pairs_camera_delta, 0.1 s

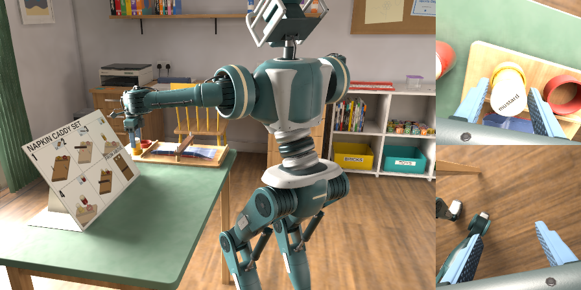R 252 -162 1737, 1 94 35, 40 -33 86, 70. L -368 -10 1593, 1 93 36, 15 -36 92, 52. Base. Camera 611, -1 -94 -35

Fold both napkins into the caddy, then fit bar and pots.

L: position x=+0 y=-1 z=+0 grip=+6 | base forward=+0 left=+0 turn_left=+0.0
